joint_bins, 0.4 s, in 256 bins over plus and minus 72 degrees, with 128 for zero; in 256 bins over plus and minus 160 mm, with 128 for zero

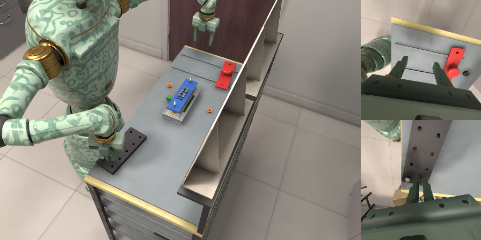R joints 111 77 -98 119 -123 109 -104, 422 -370 71, 0 0 -100, 93 36 0, 12. L joints 99 62 -75 106 140 -129 0, 484 332 129, -1 -1 -100, 100 -1 -1, 65. Torso joints 251. Base. Camera 845 -808 984, -23 59 -77, 91 41 4

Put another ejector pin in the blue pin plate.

129 106 137 134 133 135 156 20 128 128 128 128 128 128 128 152 128 128 128 128
